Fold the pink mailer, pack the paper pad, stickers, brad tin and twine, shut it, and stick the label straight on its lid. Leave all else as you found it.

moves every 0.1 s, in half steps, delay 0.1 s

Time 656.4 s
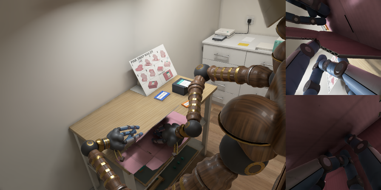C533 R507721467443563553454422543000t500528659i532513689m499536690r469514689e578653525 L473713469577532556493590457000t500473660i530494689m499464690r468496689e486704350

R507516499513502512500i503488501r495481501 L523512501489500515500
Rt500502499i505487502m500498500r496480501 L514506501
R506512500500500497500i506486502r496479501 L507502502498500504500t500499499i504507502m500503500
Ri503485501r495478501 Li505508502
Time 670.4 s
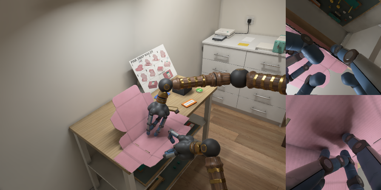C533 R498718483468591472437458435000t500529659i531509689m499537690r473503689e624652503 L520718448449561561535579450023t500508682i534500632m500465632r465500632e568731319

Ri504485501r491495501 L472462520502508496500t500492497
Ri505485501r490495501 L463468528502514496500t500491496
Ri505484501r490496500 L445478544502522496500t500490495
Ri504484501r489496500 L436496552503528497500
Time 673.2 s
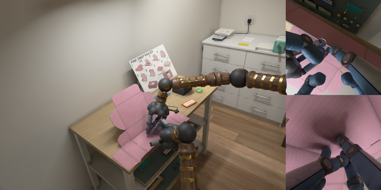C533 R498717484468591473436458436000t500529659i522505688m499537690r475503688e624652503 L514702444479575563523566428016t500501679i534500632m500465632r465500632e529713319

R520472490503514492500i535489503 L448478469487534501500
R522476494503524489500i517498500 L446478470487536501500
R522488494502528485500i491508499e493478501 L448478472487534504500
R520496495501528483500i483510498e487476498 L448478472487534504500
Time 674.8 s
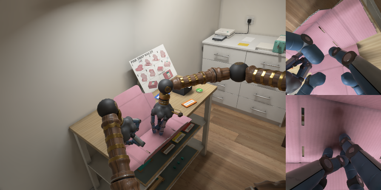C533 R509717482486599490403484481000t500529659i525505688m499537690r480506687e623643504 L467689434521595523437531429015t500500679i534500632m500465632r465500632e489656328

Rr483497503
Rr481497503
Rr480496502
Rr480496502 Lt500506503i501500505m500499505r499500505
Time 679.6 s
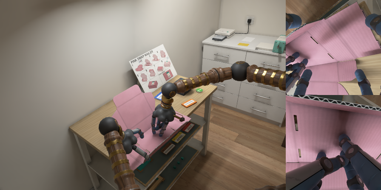C533 R509717480480598500404480482000t500529659i525506688m499537690r453506692e624643505 L470709437522592533449540424159t500589679i589500679m500411679r411500679e496672325

Ri509499502r474493499 L466500544501506499500
Ri511498502r483492499 L479498540501512499500
Ri512498502r491492500 L501498531503522500500
Ri513497502r496492500 L517498522503526500500i498500501
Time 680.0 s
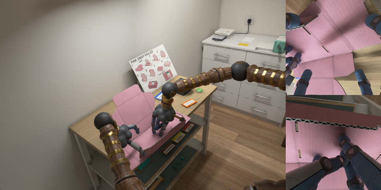C533 R509717480480598500404480482000t500529659i523507688m499537690r438505692e624643506 L464709446527591532444541428159t500589679i590500678m500411679r411500679e494667335

Ri514497502r502493500 L514498512503516500500
Ri515496501r507494500 Lr502498501
Ri516496501r510494500 Li497499500r503497501
Ri517496501r514495500 Lr504497501
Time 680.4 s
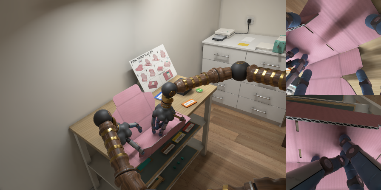C533 R509717481480598499404480482000t500529659i526507688m499537690r436503692e625643506 L465708448529591531437542435159t500589679i590501679m500411679r408502678e494666337

Ri517496501r517495499 L503502503r504496501
Ri522495503r519495499 L494502508499498501500r505496501
Ri514495503r521495498 L489500515497498503500r505496501
Rr524495498 L499502520494502500500e498478531
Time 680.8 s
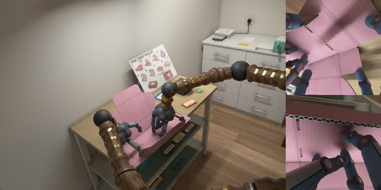C533 R509717482479598501404480482000t500529659i534507686m499537690r441503692e625642506 L464709449528591531437542434159t500589679i589500679m500411679r411499679e494665339

Ri510494504r526495497 L508502517496504498500e498480531
Rr528495496 L507500510i498499501r501500500
Ri509493504r529494496 Lr500501500
Rr529495495 L501500499500500500500r499501500
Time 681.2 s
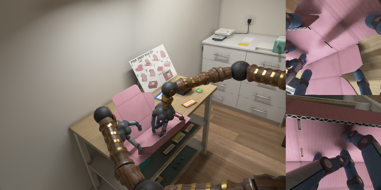C533 R509717482479598500404480483000t500529659i534507688m499537690r447504692e625642506 L465709452529591528436540435159t500589679i589501679m500411679r413498679e494662342

Ri509492503r531495494
Ri509492503r529495494 L506500497r499501500
Rr527495493 L522500494501498499500
Ri514491504r527495492 L536498489504498496500i499498500
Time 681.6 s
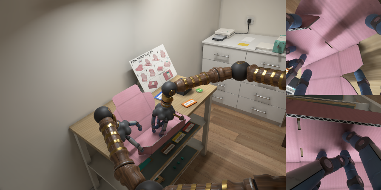C533 R509717482479598499404480483000t500529659i532507688m499537690r467503690e625643506 L466709451529591528436541435159t500589679i588500679m500411679r411499679e494664340

Ri513491504 L542494489506498497500
Ri514490504r499501501 L539490495506496497500
Ri516490504r487504504 L536492508507494493500i500499499
R503528497504500499500i518490504r482504505 L527494516507492493500
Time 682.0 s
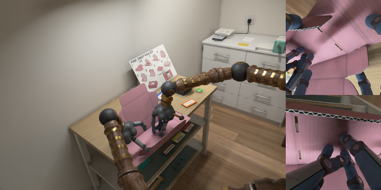C533 R509717481480598496404480483000t500529659i526507688m499537690r485500685e625644506 L474707450530589533439545435159t500589679i588500679m500411679r410501679e496670335

Ri519489504 L525496518506494495500
Ri523490504r492502502 L522500518507496493500i499498500
Ri524490504r488502504 L513508515510500491500e507516499
Ri526490504r487502504 L507512510513502491500i498498501r504495500
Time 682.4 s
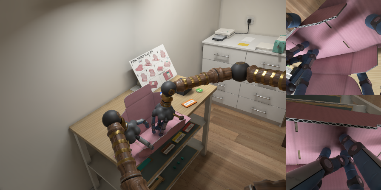C533 R509717481480598496404480484000t500529659i525506688m499537690r476503687e625644506 L478707452533585540446552434159t500589679i590500678m500411679r408504678e498674333

Ri526490504r488502503 L504510504r505495500
Ri527489504r489502502 L505510506503504497500r506495500
Ri529489504r489501502 Lt500500501
Ri530489504r485500503
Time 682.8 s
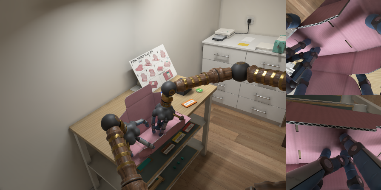C533 R509717481480598497404479484000t500529659i526506689m499537690r473505688e625644506 L478707453536583542447555436159t500589678i590499679m500411679r409500678e498675333

Li497500500r505497500
Rr487499503 L507506507503504500500t500500501r506497501
Ri528489503r487498503 L507500507497504505500i496500500
Ri529489503r487498503 L505494509494504508500i497501501
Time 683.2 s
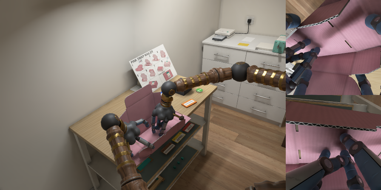C533 R509717481479598497404479484000t500529659i527506689m499537690r471505689e625644506 L478707453534584541446554435158t500588679i590499679m500411679r410500678e497674334

Ri526489503r486498503 L507492507495506507500i497501501
Ri522489503r485498503 L508492506498506504500
Ri524490503 L507494505
Ri523490504r486497503 Lr506496501
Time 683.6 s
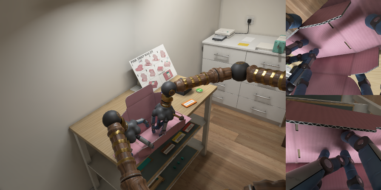C533 R509717481479598498404479484000t500529659i532504688m499537690r469505689e625643506 L478707453533586539446551433159t500589679i588500679m500411679r410500679e497673335

Ri524491504 Lt500498500i500499500m500503501r503498501
R506530497i521492504 Lt500496500i495500500m500506501r507499501
Ri521493504 Lt500491500i487500500m500515501r516500501
Ri520494504r489497502 Lt500486500i477500500m500522500r525499500
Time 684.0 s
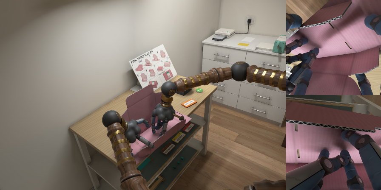C533 R509717481480598498404480483000t500529659i534502688m499537690r468504690e625643506 L478707453533586539446551434153t500586679i587500679m500414679r410501679e497673335

Lt500488500m500519500r524499500
Ri519495504 L505496503498504504500t500507499i507500499m500489499r496498499
Rr490496501 Li511500499r491497499
Ri518496504 Li513499499r490496499
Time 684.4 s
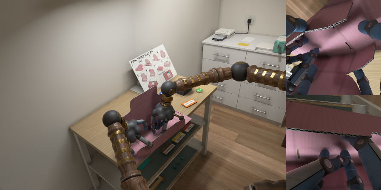C533 R509717481480598497403480483000t500529659i533503689m499537690r468504690e625643506 L478707453533586539445551434136t500580679i580500679m500425680r418503679e497673335

Rr488496501 Lt500503500i509499499
Ri518497503r488496502 Lr498495500
Ri520497503r489496502 Li501499499
Ri520498503r487496502 Li499500500r501495500
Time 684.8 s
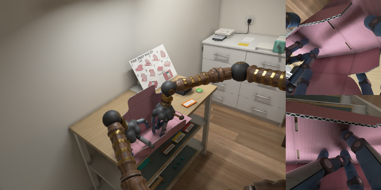C533 R509717481480598496404480483000t500529659i532503690m499537690r466504689e625643506 L478707453533586538445551433154t500587679i592500678m500414679r410502678e497673335

Rr490495502 Li497500500r502495500
Ri520498503 Li496500501r503495500
Ri521498503r495495501 Li495500501r504495500
Ri522499503r491495502 Li495500501r505495500
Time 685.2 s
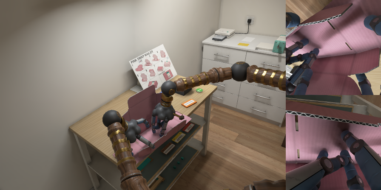C533 R509717481480598497404480483000t500529659i532504690m499537690r465504690e625643506 L478707453533586538445551433154t500587679i590500678m500413679r410501678e497673335

Ri523499503 Li495500501r505495501
Rr490495502 Li495500501r505495501
Rr492495502 Li495500501r506495501
Ri523500503r493495502
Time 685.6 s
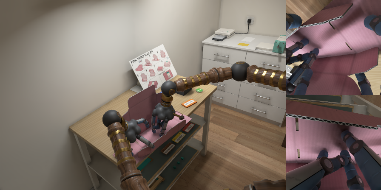C533 R509717481480598497404480483000t500529659i532504690m499537690r465504690e625643506 L478707453533586538446551433154t500587679i588500679m500413679r411500679e497673335

Ri522500502r493495502 Li496500500r506495500
Ri523500503r493495501
Ri520500503r494495501 Lr506495500
Ri518501503
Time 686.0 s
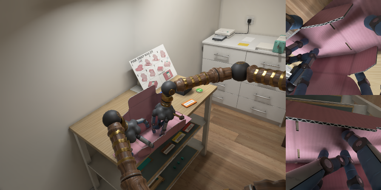C533 R509717481480598497404480483000t500529659i533504690m499537690r466504690e625643506 L478707453533586538446551433154t500587679i586500679m500413679r413500679e497673335

Rr493495501
hold
Lr506495501
Ri518501502r495494501
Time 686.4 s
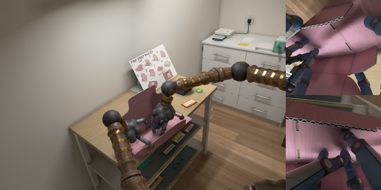C533 R509717481480598497404480483000t500529659i533504690m499537690r465504690e625643506 L478707453533586538446551433154t500587679i586500679m500413679r413500679e497673335

Ri518502502
Rr496494501 Li499500500
Ri517502503r497494501 L504498504503504503500
Ri518502503 L504504504506504500500
